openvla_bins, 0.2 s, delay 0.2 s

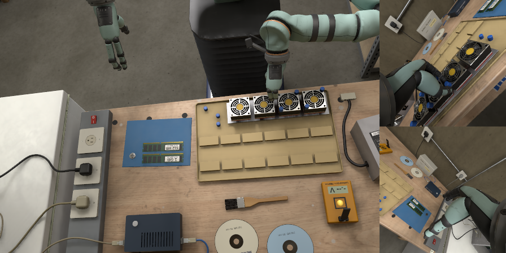R -155 -186 838, 20 38 90, -3 92 -38, 81, tips 13 -10 103, 18 89 104, 3 90 105. L 243 -97 1046, 20 38 90, 8 -92 37, 8, tips 13 -24 105, 13 -54 106, 5 -36 58. Camera 1900, -20 -38 -90

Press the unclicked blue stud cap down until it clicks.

128 128 128 128 128 128 255 128 128 128 128 128 128 128 128 128 126 125 122 128 128 128 26 128 128 128 128 128 128 128 128 128
